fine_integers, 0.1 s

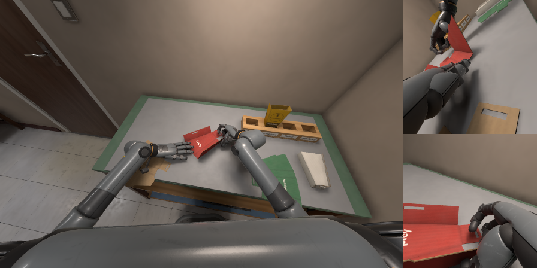R 526 -120 29, 8 47 -88, 100 -2 7, 28, tips 17 16 108, 27 77 109, 6 44 75, -13 40 67. L 441 119 -22, 8 -19 -98, -33 92 -20, 28, tips 59 -103 74, 33 -143 96, 6 -153 101, -22 -145 97. Base. Camera 121 -3 631, 59 -2 -81, -4 -100 0
52624,-12004,2898,-19814,-19707,-5708,2805,1696,1568,10752,2671,7658,10870,560,4387,7466,-1311,4028,6661,44065,11890,-2193,-5270,30353,-3088,2785,5865,-10328,7361,3331,-14260,9641,560,-15266,10141,-2193,-14475,9661,0,0,0

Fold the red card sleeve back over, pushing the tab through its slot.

53662,-11247,3988,-19820,-19703,-5713,2777,1707,1627,10721,2668,7662,10867,560,4389,7476,-1321,4008,6630,43868,12211,-3065,-5317,30631,-2336,1271,5853,-10364,7373,3341,-14242,9661,560,-13686,11581,-2176,-14423,9719,6,0,-3
